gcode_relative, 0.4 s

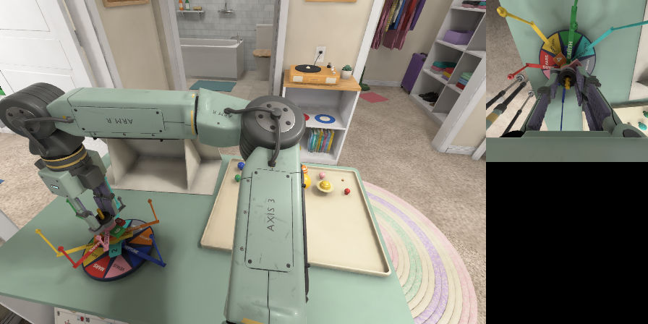R 590 287 139, 0 0 -100, 93 -36 0, 29. Base. Camera 243 -6 533, 79 -6 -61, -7 -100 0

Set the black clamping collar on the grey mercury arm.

G91 G1 X0.1 Y0.1 Z-1.9 A0.0 B0.0 C0.0 S39.6
